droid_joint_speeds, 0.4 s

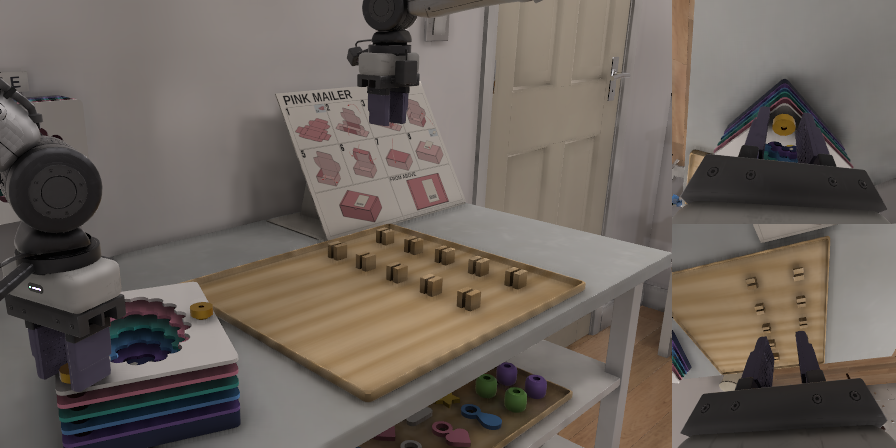R joints -56 13 2 134 9 -78 19, 67 -281 246, 0 0 -100, -21 -98 -1, 30. L joints 15 59 -115 100 -11 -40 -152, 8 369 95, 0 0 -100, 99 11 0, 34. Torso joints 690. Base. Camera -508 675 400, 55 -78 -29, -81 -58 0

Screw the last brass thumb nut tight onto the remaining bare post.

[0.00, 0.00, 0.00, 0.00, 0.00, 0.00, 0.00, 0.68, -0.11, 0.16, 0.18, 0.25, 0.05, -0.10, 0.41, 0.37, 0.000, 0.000, 0.000, 0.000]
